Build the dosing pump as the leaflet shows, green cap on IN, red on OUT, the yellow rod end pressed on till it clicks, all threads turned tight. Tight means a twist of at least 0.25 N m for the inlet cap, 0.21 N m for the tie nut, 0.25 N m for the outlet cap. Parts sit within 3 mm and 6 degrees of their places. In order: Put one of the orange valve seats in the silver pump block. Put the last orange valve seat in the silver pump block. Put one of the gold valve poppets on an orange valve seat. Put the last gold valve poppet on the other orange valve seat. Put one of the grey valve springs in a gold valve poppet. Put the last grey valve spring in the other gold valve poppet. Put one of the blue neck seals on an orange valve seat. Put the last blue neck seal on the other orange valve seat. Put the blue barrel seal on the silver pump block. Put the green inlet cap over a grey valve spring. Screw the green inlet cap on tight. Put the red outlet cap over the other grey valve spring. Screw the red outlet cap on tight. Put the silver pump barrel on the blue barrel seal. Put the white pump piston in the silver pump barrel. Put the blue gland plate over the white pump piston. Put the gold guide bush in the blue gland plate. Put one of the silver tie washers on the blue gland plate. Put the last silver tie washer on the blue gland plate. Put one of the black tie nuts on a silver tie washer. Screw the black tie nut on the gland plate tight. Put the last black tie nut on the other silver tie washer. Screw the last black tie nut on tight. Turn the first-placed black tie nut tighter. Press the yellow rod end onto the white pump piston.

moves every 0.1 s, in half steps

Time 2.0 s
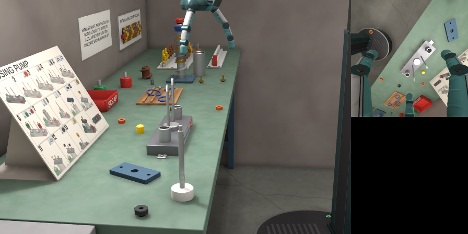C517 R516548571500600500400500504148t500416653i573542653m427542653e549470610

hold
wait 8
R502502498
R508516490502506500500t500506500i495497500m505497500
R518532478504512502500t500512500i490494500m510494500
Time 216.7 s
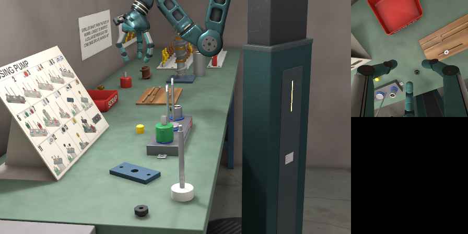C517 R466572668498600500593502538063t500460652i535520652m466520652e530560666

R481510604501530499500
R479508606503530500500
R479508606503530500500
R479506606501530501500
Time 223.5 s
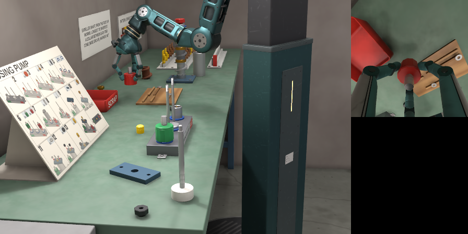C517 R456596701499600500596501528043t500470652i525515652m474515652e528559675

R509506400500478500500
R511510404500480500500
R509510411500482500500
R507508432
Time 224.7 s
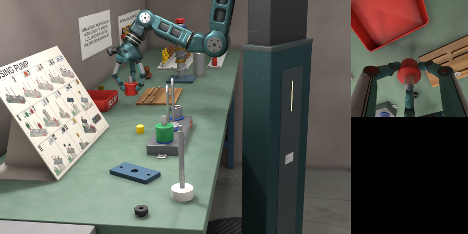C517 R459599674500600500590500544043t500470652i525515652m474515652e536561667

R500476500e503478500
R500462500e501464499
R500450500e500458500
R500448500e499456501
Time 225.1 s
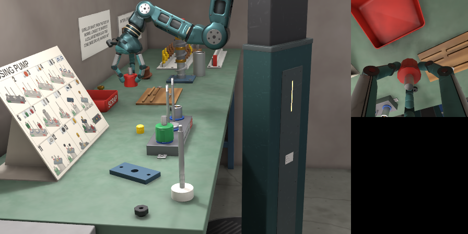C517 R458590674499600500590500544043t500470652i525515652m474515652e536554667

R500452500e500458500
R500456500e500458500
R500458500e501458499
R500460500e501458499
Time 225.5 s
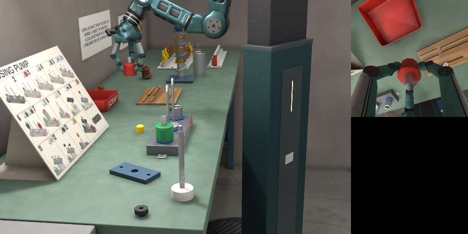C517 R458580674500600500590500544043t500470652i525515652m474515652e535545667

R500462500e503458500
R500466500e504458499
R500476500e504466499
hold
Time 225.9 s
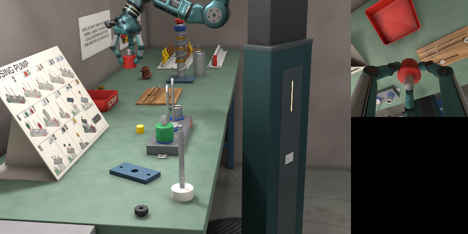C517 R458574674500600500590500544043t500470652i525515652m474515652e536536667

Ri482489492m517489493
hold
hold
hold
B494500494
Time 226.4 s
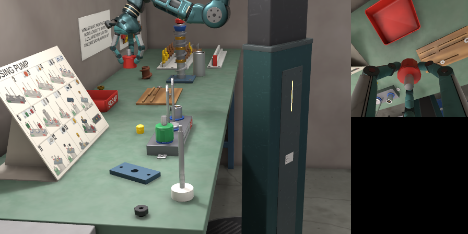C517 R458574674500600500590500544043t500470652i525515652m474515652e536536667

B483500483
Ri482489492m517489493 B469501469
R507496496i482489492m517489493 B456502456
Ri482489492m517489493 B446503447
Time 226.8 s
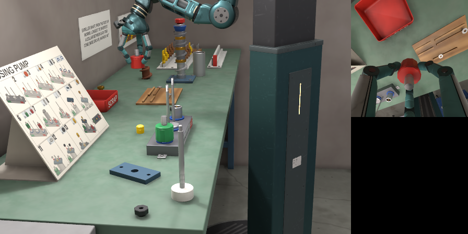C517 R468575675500600500593500536043t500470652i525515652m474515652e545536660

R508496494i482489491m517489492 B441503442
Ri482489491m517489492 B439503440
R497500500i482489492m517489493 B441503442
Rt500515494i483489492m517489492 B446503446
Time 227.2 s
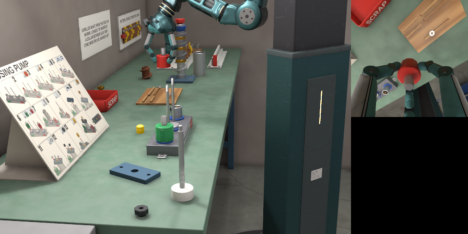C517 R492574670499600500598501519043t500470652i525515652m474515652e564536643

Ri483489492m517489492 B455502455
Ri483489492m517489492 B466501467
Ri483489492m517489493 B479501481
R496502505i483489492m517489493
